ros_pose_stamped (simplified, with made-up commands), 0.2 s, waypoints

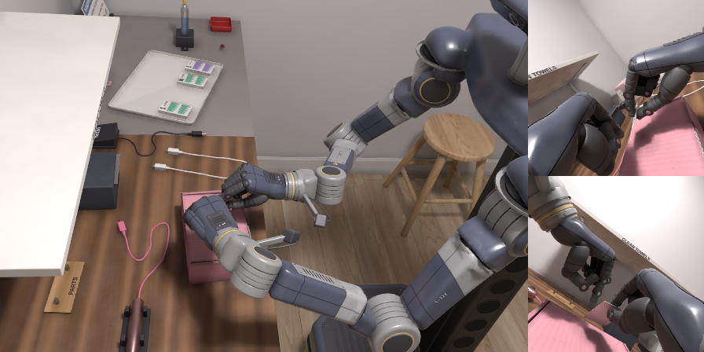R 568 10 123, 82 8 -56, 56 5 83, 0, tips 16 43 123, 18 53 125, 6 45 63, -10 43 56, -22 42 51. L 600 49 118, 25 -53 -81, -35 73 -59, 0, tips 21 -45 80, 17 -48 125, 6 -44 75, -10 -40 67, -22 -39 60. Base. Camera 622 748 904, -13 -72 -68, -99 9 10
right_pose: {position: {x: 0.5677, y: 0.0099, z: 0.1234}, orientation: {x: 0.594, y: 0.653, z: 0.347, w: 0.315}}
right_gripper: {position: 0.0000}
right_thumb: {thumb_x: 0.0160, thumb_y: 0.0428, thumb_z: 0.1235}
right_index: {index_x: 0.0176, index_y: 0.0534, index_z: 0.1250}
right_middle: {middle_x: 0.0063, middle_y: 0.0449, middle_z: 0.0628}
right_ring: {ring_x: -0.0104, ring_y: 0.0428, ring_z: 0.0559}
right_little: {little_x: -0.0219, little_y: 0.0418, little_z: 0.0509}
left_pose: {position: {x: 0.6002, y: 0.0487, z: 0.1182}, orientation: {x: -0.211, y: 0.927, z: -0.301, w: 0.067}}
left_gripper: {position: 0.0000}
left_thumb: {thumb_x: 0.0207, thumb_y: -0.0446, thumb_z: 0.0801}
left_index: {index_x: 0.0173, index_y: -0.0477, index_z: 0.1245}
left_middle: {middle_x: 0.0058, middle_y: -0.0438, middle_z: 0.0746}
left_ring: {ring_x: -0.0102, ring_y: -0.0402, ring_z: 0.0666}
left_little: {little_x: -0.0223, little_y: -0.0386, little_z: 0.0599}
base: {forward: 0.0000, left: 0.0000, turn_left: 0.000}

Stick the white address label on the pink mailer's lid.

right_pose: {position: {x: 0.5677, y: 0.0098, z: 0.1205}, orientation: {x: 0.594, y: 0.654, z: 0.347, w: 0.314}}
right_thumb: {thumb_x: 0.0177, thumb_y: 0.0516, thumb_z: 0.1204}
right_index: {index_x: 0.0182, index_y: 0.0439, index_z: 0.1211}
right_middle: {middle_x: 0.0063, middle_y: 0.0443, middle_z: 0.0636}
right_ring: {ring_x: -0.0103, ring_y: 0.0424, ring_z: 0.0562}
right_little: {little_x: -0.0210, little_y: 0.0405, little_z: 0.0520}
left_pose: {position: {x: 0.6000, y: 0.0452, z: 0.1146}, orientation: {x: -0.207, y: 0.928, z: -0.302, w: 0.067}}
left_thumb: {thumb_x: 0.0206, thumb_y: -0.0446, thumb_z: 0.0800}
left_index: {index_x: 0.0173, index_y: -0.0474, index_z: 0.1248}
left_middle: {middle_x: 0.0058, middle_y: -0.0436, middle_z: 0.0749}
left_ring: {ring_x: -0.0101, ring_y: -0.0399, ring_z: 0.0667}
left_little: {little_x: -0.0217, little_y: -0.0385, little_z: 0.0603}
base: {forward: 0.0001, left: -0.0003, turn_left: 0.000}
